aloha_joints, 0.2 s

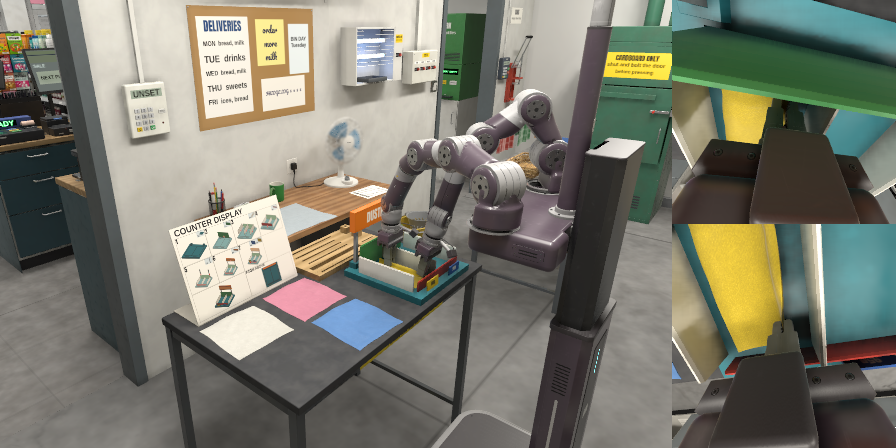R joints -35 28 86 50 -58 8 91, 370 -10 48, 23 1 -97, 0 -100 -1, 2. L joints -24 75 16 56 -1 32 25, 507 -11 44, 1 0 -100, 1 -100 0, 9. Torso joints 850. Base. Camera -387 1314 832, 61 -70 -37, -76 -65 -1
[-0.425, 1.301, 0.288, 0.982, -0.011, 0.566, 0.440, 0.09, -0.604, 0.483, 1.505, 0.878, -1.004, 0.148, 1.590, 0.02, 0.850, 0.000, 0.000, 0.000]

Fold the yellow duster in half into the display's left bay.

[-0.428, 1.312, 0.283, 0.972, -0.009, 0.568, 0.441, 0.07, -0.600, 0.489, 1.513, 0.865, -1.008, 0.147, 1.592, 0.00, 0.850, 0.000, 0.000, 0.000]
